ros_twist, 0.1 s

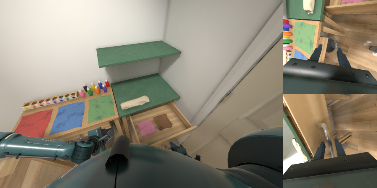R 271 -258 724, 76 13 -64, -63 -12 -77, 32. L 359 160 882, 58 -8 -81, -81 -14 -57, 49. Base. Head -10 45. Camera 109 -14 1437, 70 -12 -71, -17 -98 0

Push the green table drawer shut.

right_twist: {linear: {x: 0.000, y: 0.000, z: 0.000}, angular: {x: 0.00, y: 0.00, z: 0.00}}
right_gripper: {position: 0.032}
left_twist: {linear: {x: -0.004, y: 0.003, z: -0.008}, angular: {x: 0.00, y: 0.00, z: 0.00}}
left_gripper: {position: 0.049}
cmd_vel: {linear: {x: 0.000, y: 0.000}, angular: {z: 0.00}}
head: {pan: 0.00, tilt: 0.00}
